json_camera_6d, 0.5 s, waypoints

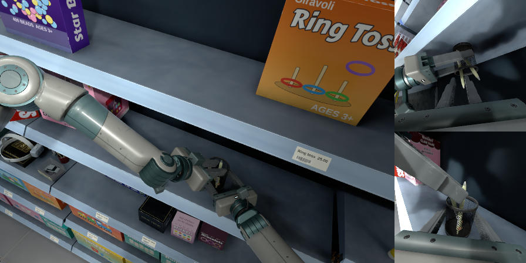R 62 145 873, -37 -47 80, 93 -18 33, 79. L 67 115 791, 62 10 78, -58 -61 54, 28. Camera 752, 11 -72 -69
{"right": {"position": [0.062, 0.145, 0.873], "rotation": [0.011, -0.867, -0.498, 0.928, -0.177, 0.328], "gripper": 0.079}, "left": {"position": [0.067, 0.115, 0.791], "rotation": [-0.529, 0.787, 0.318, -0.580, -0.609, 0.542], "gripper": 0.028}}

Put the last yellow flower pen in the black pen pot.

{"right": {"position": [0.062, 0.146, 0.874], "rotation": [0.012, -0.868, -0.496, 0.928, -0.175, 0.329], "gripper": 0.112}, "left": {"position": [0.053, 0.118, 0.780], "rotation": [-0.529, 0.787, 0.318, -0.580, -0.608, 0.541], "gripper": 0.028}}
